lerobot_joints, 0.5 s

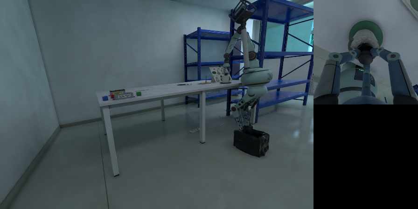R joints -25 7 143 -9 23 120, 240 123 897, -1 0 -100, 5 -100 0, 29, tips 0 -22 145, 21 9 146, -18 14 146. Torso joints 257. Base. Camera -1087 1964 947, 88 -43 -22, -45 -89 -7
{"j1.pos": -25.2, "j2.pos": 6.7, "j3.pos": 142.8, "j4.pos": -9.1, "j5.pos": 23.3, "j6.pos": 120.2, "grip.pos": 20, "thumb_x.pos": 0.0, "thumb_y.pos": -22.3, "thumb_z.pos": 145.2, "index_x.pos": 20.5, "index_y.pos": 8.9, "index_z.pos": 146.1, "middle_x.pos": -17.9, "middle_y.pos": 13.7, "middle_z.pos": 145.9, "t1.pos": 256.6, "forward.pos": 0.0, "left.pos": 0.0, "turn_left.pos": 0.0}

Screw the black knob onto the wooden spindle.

{"j1.pos": -25.1, "j2.pos": 6.7, "j3.pos": 142.8, "j4.pos": -8.9, "j5.pos": 23.3, "j6.pos": 121.6, "grip.pos": 10, "thumb_x.pos": 0.0, "thumb_y.pos": 1.2, "thumb_z.pos": 133.3, "index_x.pos": -15.2, "index_y.pos": -0.7, "index_z.pos": 124.1, "middle_x.pos": 8.2, "middle_y.pos": -12.6, "middle_z.pos": 124.8, "t1.pos": 256.7, "forward.pos": 0.0, "left.pos": 0.1, "turn_left.pos": 0.0}
